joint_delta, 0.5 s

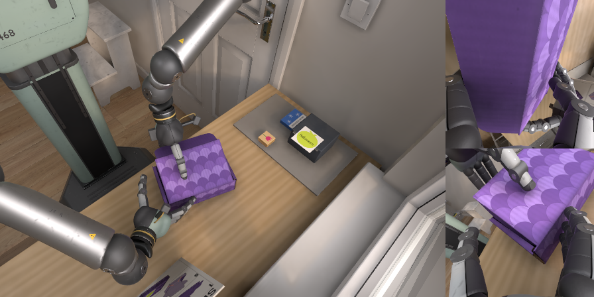R joints 69 7 -111 39 -50 74 123, 504 49 851, -53 78 -34, 83 40 -38, 126, tips 0 -76 145, 23 73 147, 0 73 146, -23 73 147. L joints 88 41 -116 128 -54 -42 -32, 460 126 869, 43 -14 -89, 85 -28 45, 96, tips 0 56 145, 23 -57 147, 0 -57 147, -23 -56 146. Torso joints 767. Base. Camera 848 -104 1608, -38 41 -83, 68 73 5

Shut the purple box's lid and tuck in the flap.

R500497496499502505500499t500500500i500495502m500498502r500500501 L530487521497448558543503t500503499i500500500m500500500r500499500 B500500500
